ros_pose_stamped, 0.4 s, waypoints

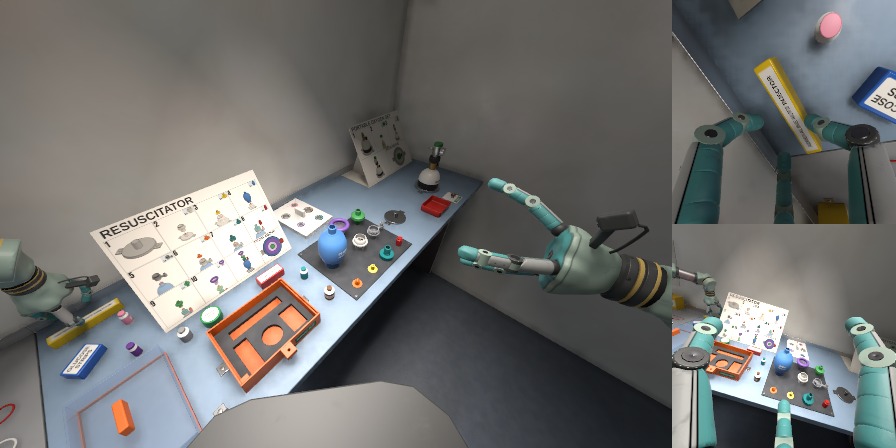R 361 -267 366, 69 72 -7, 69 -68 -25, 142, tips 0 -82 147, 71 41 147, -71 41 147. L 519 613 57, 16 16 -97, -69 -69 -23, 54, tips 0 35 147, 30 -18 147, -30 -17 147. Base. Camera 110 -10 616, 77 -10 -63, -12 -99 0
right_pose: {position: {x: 0.3608, y: -0.2665, z: 0.3662}, orientation: {x: -0.704, y: -0.200, z: -0.588, w: 0.344}}
right_gripper: {position: 0.1421}
right_thumb: {thumb_x: 0.0000, thumb_y: -0.0818, thumb_z: 0.1467}
right_index: {index_x: 0.0707, index_y: 0.0408, index_z: 0.1467}
right_middle: {middle_x: -0.0707, middle_y: 0.0408, middle_z: 0.1467}
left_pose: {position: {x: 0.5190, y: 0.6132, z: 0.0571}, orientation: {x: -0.917, y: 0.382, z: -0.045, w: 0.106}}
left_gripper: {position: 0.0536}
left_thumb: {thumb_x: 0.0000, thumb_y: 0.0347, thumb_z: 0.1468}
left_index: {index_x: 0.0301, index_y: -0.0176, index_z: 0.1469}
left_middle: {middle_x: -0.0303, middle_y: -0.0173, middle_z: 0.1469}
base: {forward: 0.0000, left: 0.0000, turn_left: 0.000}

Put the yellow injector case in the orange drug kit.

right_pose: {position: {x: 0.3601, y: -0.2664, z: 0.3664}, orientation: {x: -0.704, y: -0.200, z: -0.589, w: 0.344}}
left_pose: {position: {x: 0.5202, y: 0.6111, z: 0.0221}, orientation: {x: -0.917, y: 0.384, z: -0.041, w: 0.103}}
left_gripper: {position: 0.0534}
left_index: {index_x: 0.0300, index_y: -0.0171, index_z: 0.1470}
left_middle: {middle_x: -0.0303, middle_y: -0.0179, middle_z: 0.1470}
base: {forward: 0.0001, left: 0.0001, turn_left: -0.001}
